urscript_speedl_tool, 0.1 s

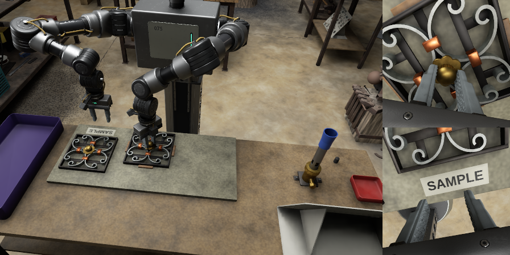R -377 841 946, 0 100 0, -100 0 10, 51. L -156 879 839, 0 100 0, 70 0 71, 27. Base. Camera 1798, 2 68 73, 100 -2 0

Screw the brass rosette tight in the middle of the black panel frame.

speedl(in_tool([0.000, 0.000, 0.000, 0.00, 0.00, 0.00]), a=5) # right
rq_move(136) # right
speedl(in_tool([0.000, 0.000, 0.000, 0.00, 0.00, 2.09]), a=5) # left
rq_move(217) # left
set_base([0.000, 0.000, 0.00])
